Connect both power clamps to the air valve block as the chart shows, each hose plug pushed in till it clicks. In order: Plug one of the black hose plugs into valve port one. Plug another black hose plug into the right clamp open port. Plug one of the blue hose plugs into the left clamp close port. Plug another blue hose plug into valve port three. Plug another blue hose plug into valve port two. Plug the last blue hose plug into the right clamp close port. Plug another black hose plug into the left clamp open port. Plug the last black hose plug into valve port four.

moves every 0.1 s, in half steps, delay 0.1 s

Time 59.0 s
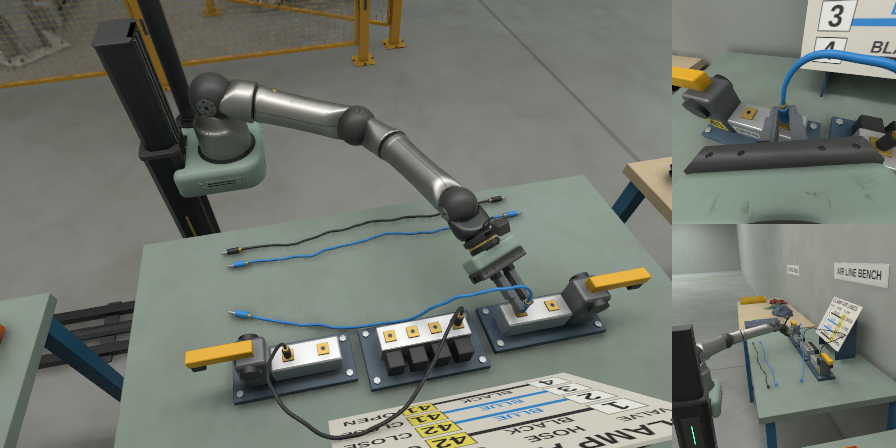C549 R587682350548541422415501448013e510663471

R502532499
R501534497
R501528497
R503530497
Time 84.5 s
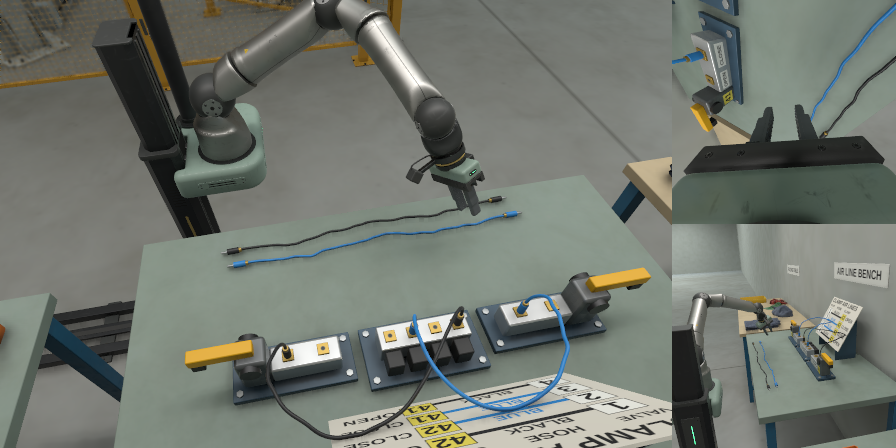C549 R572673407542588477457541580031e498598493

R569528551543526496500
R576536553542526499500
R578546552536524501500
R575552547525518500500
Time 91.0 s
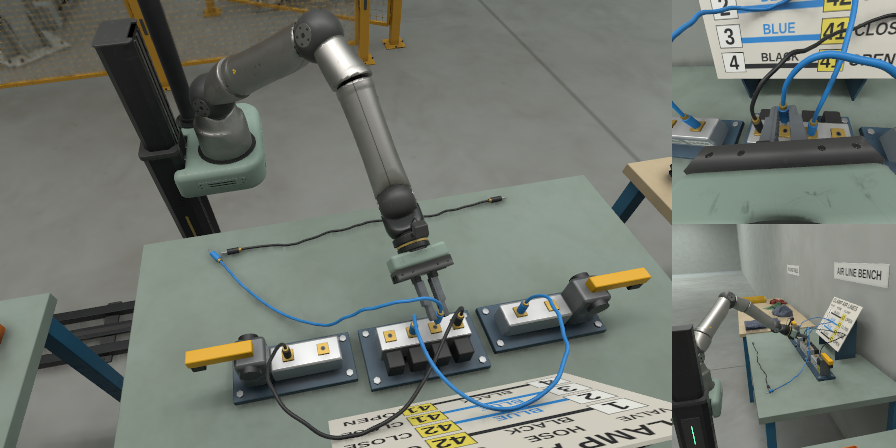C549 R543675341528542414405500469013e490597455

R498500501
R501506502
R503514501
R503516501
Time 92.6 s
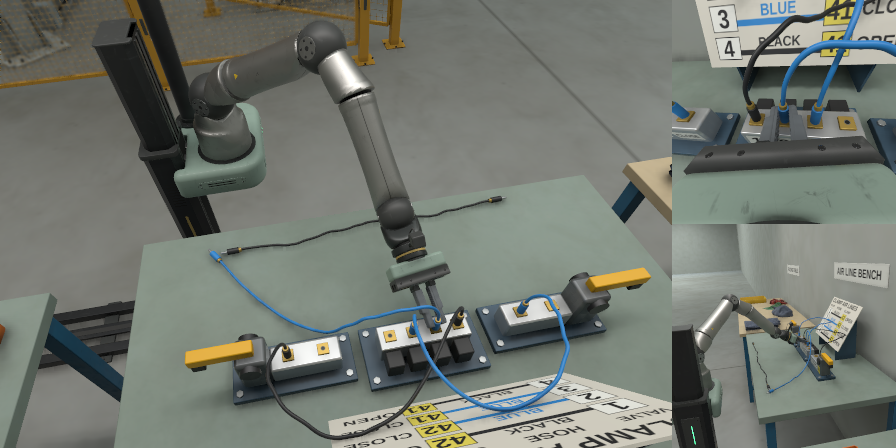C549 R544683342529540413405501469013e492601452

R500530500
R500532500
R500534500
R500536500
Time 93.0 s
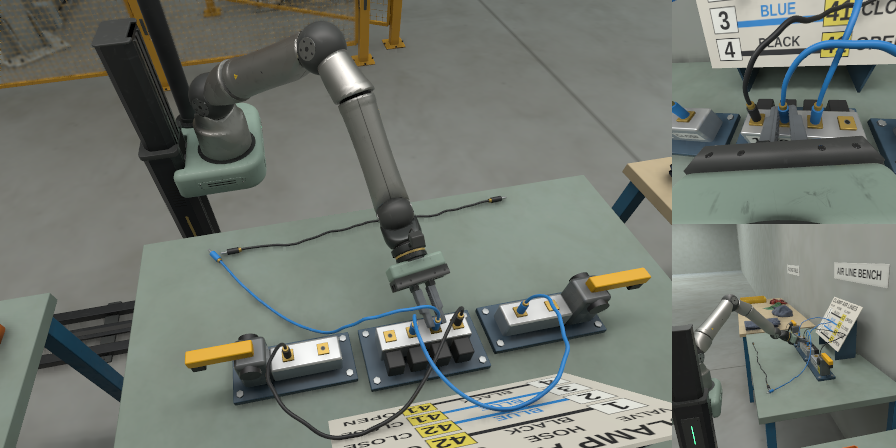C549 R543683342529539413405501469013e492601452

hold
hold
R500528500
R500520500
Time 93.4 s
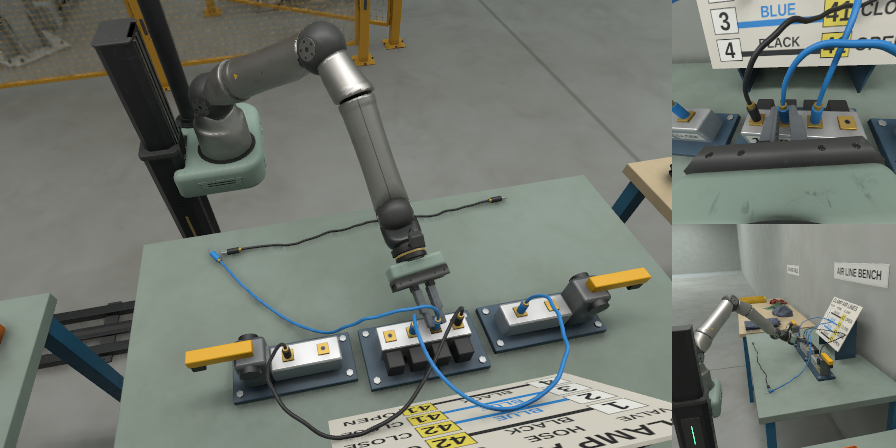C549 R543683342529539412405501469013e492601452

R500514500
R500508500
R500506500
R500504500
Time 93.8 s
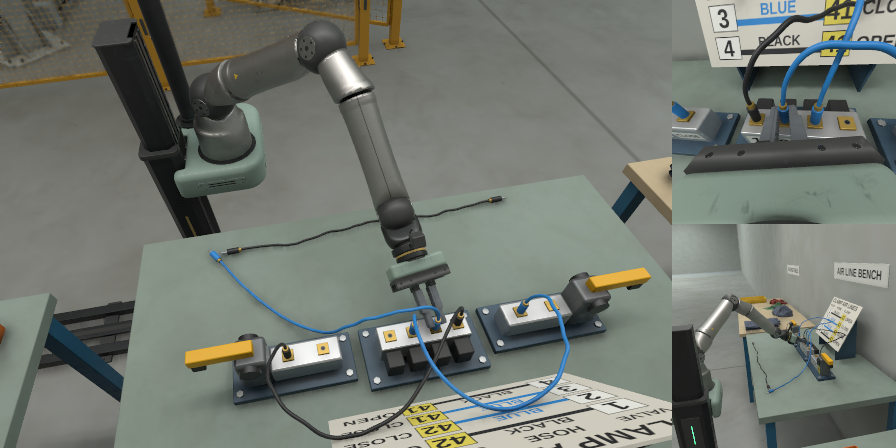C549 R544683342528541413405501469013e492601452

hold
hold
R500504500503500501518
hold
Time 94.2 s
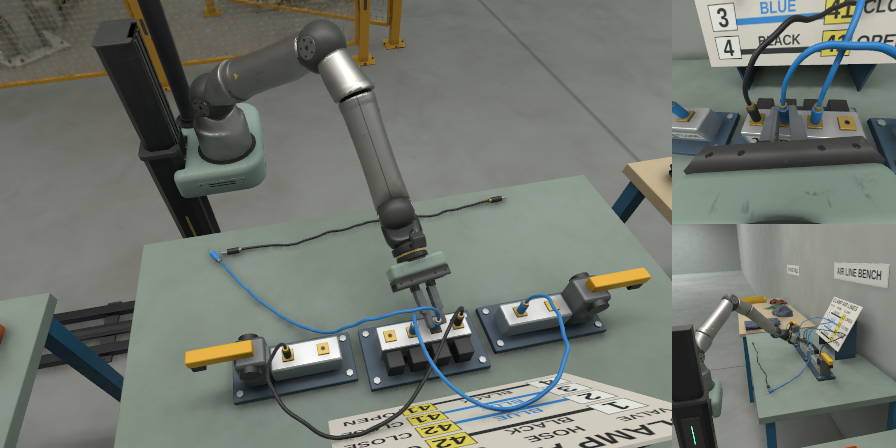C549 R544683342528542414405501469018e492601452

hold
hold
R497494509
R490482528
R480468549503496501500
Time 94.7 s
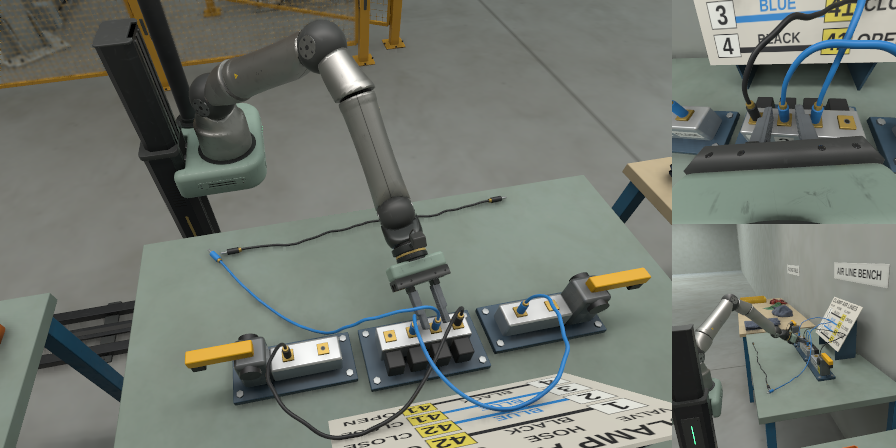C549 R543683342528543414405500469031e492600453

R468454563509490503500
R457450563520482504500
R453458556531474504500
R450466546539472508500
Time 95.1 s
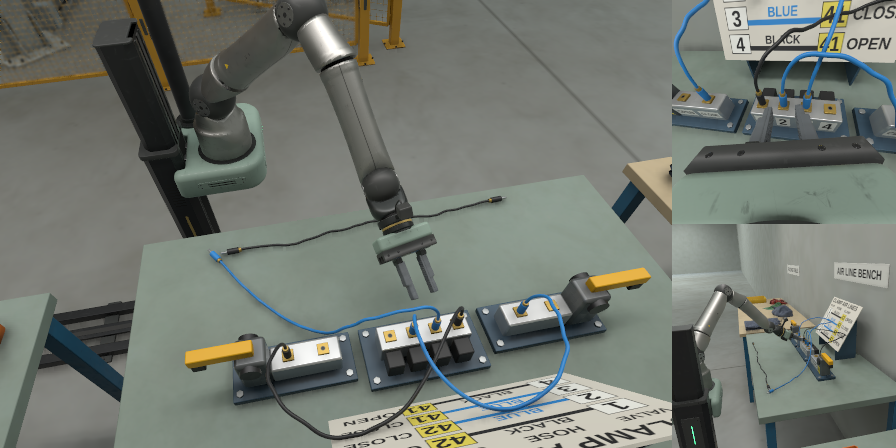C549 R537674355534549420408501462031e480583457

R444468542540474512500
R436472542541476516500e415452499
R421476541545480521500e451466523
R408478545544484523500e474474536
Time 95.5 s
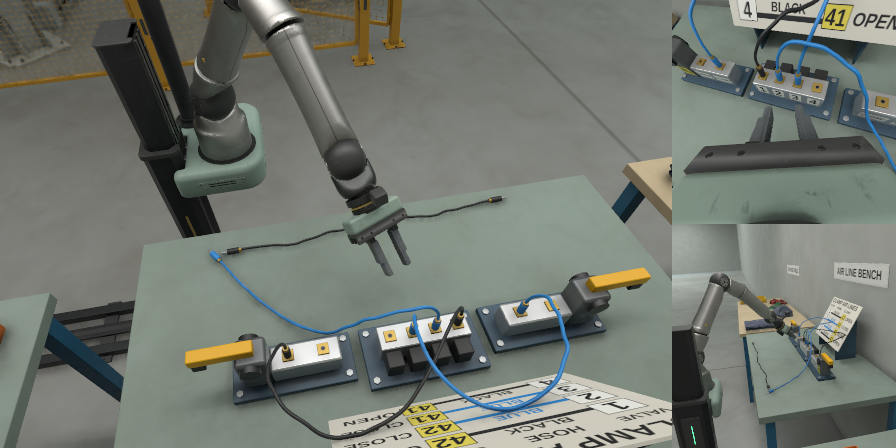C549 R524667365542573445416507446031e457569455

R391486547539490529500e483480537
R378494545532494534500e492486532
R375500541528494535500e506492532
R374508540526494535500e522502529
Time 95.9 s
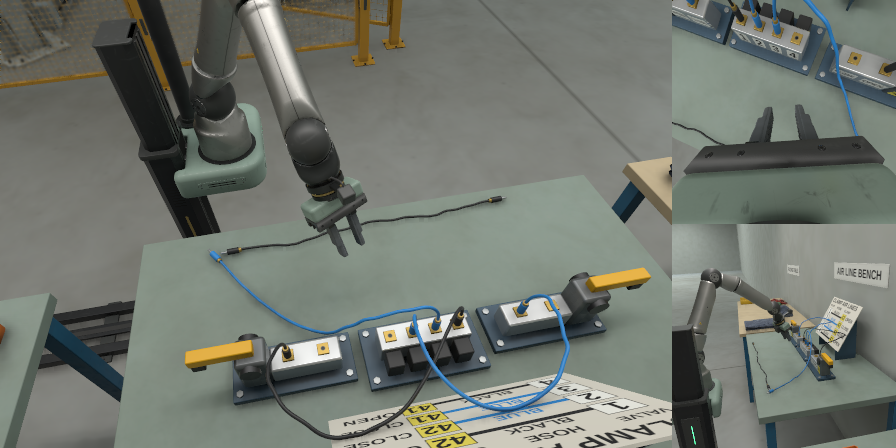C549 R501664375528592472420507441031e453564463

R373516536523494537500e537510523
R374520533522492535500e551520515
R375526531524490534500e565532504
R375532531528488533500e577548489
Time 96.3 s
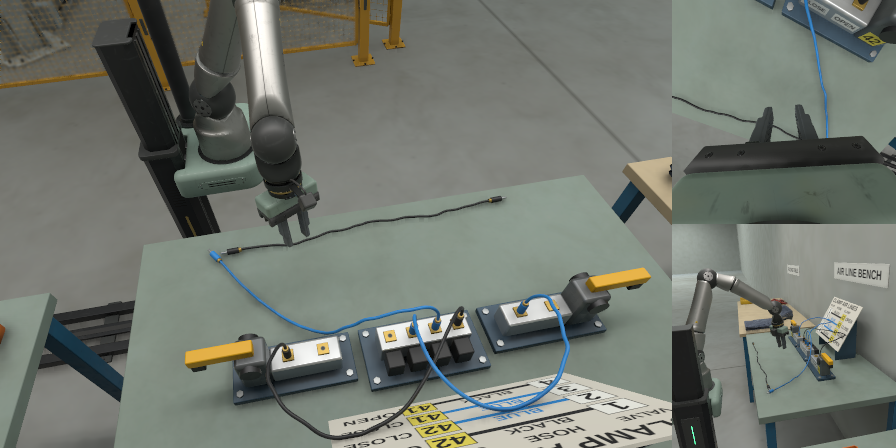C549 R473667384504599490423497437031e459565468

R379536529529488530500e586564474
R383542528530488526500e581572458
R387550527528490520500e546558443
R396556524523492513500e515540438
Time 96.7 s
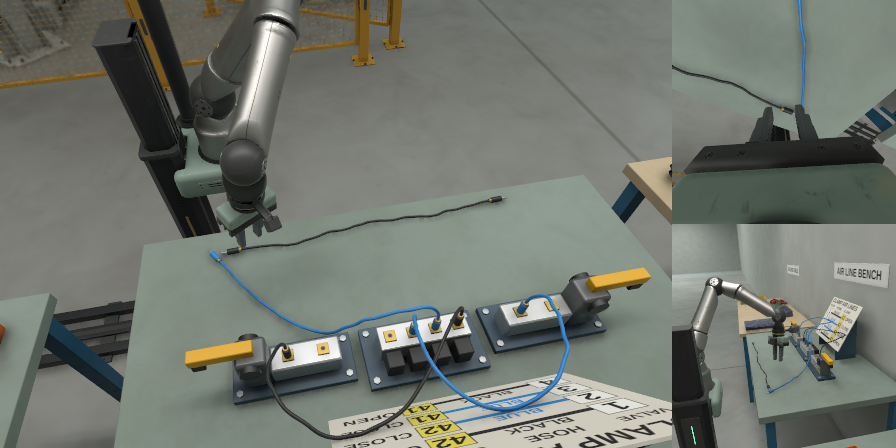C549 R447675390482598511430495429031e476577463

R413558523515494508500
R439554518508498504500
R463544514
R482528508501500502500
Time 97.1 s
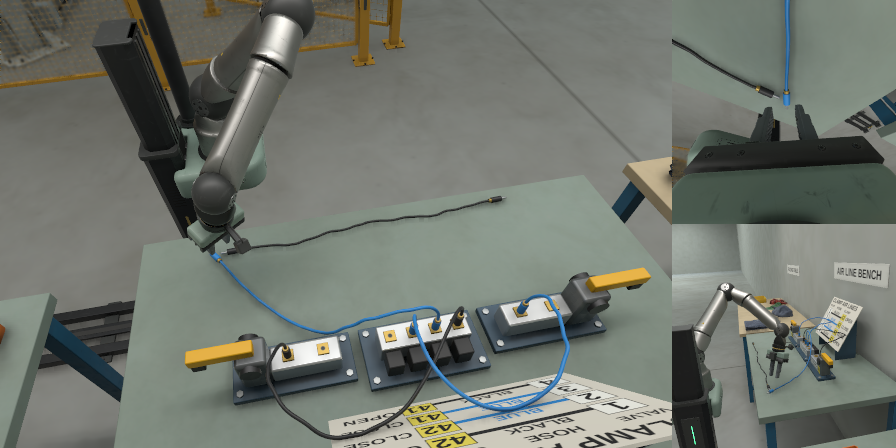C549 R427687395476594522433500426031e477584451

R495512504
R500504500500500500500
R500500500
hold
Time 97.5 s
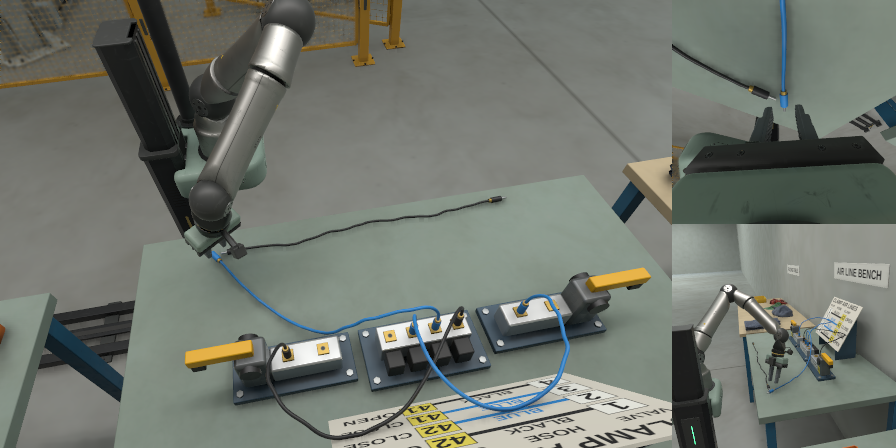C549 R425691396475594523433500426031e477586449

R498504501500502500500
R492514501499506498500
R488522502499508498500
R489528504
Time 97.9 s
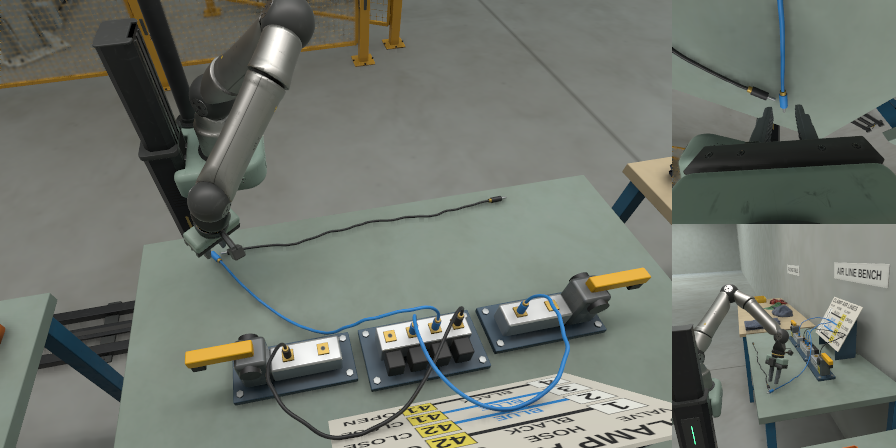C549 R424693397476594523432500427031e477586447

R491530505498502501500
R491526505
R493522504
R495518504
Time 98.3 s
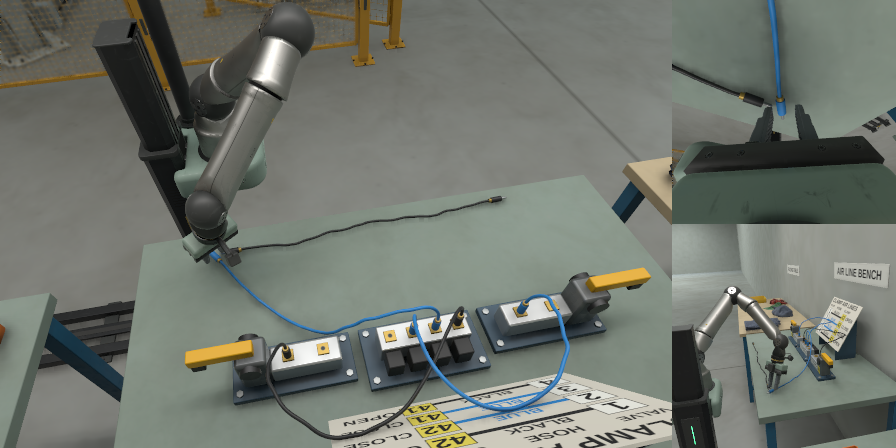C549 R422699398477594523430500429031e477589444

R497512503
R496504499
R496500495
R493500492
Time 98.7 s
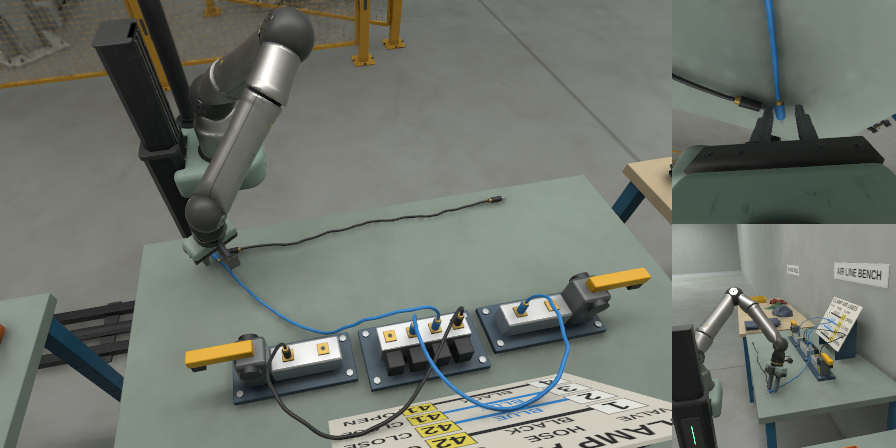C549 R421701398477595523430500429031e477590442

R491500492
R494500494
R496502495
R499508498
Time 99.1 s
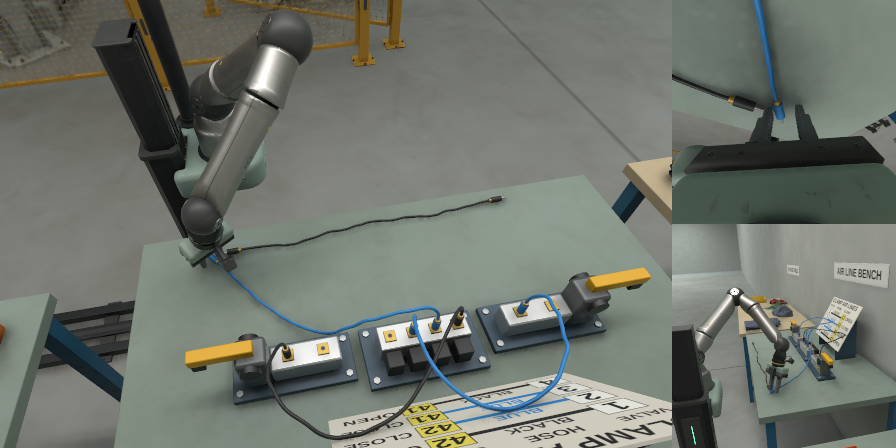C549 R419701397477595523430500429031e476590440

R500510500
R500508500
hold
R500502500
